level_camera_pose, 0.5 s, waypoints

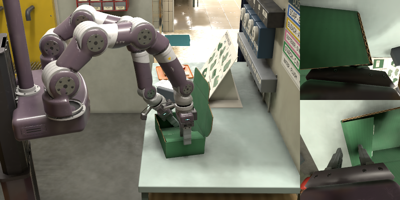R 113 824 1330, 5 100 2, -17 -2 99, 49. L 86 881 1559, 54 80 25, -15 -20 97, 30. Base. Camera 909, -1 44 90, 100 3 0
R528706583505600502483498599049 L522720640554580525485480597030 B500500500

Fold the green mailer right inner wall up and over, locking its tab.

R530716585535592516484489598045 L521720640556579526484479597030
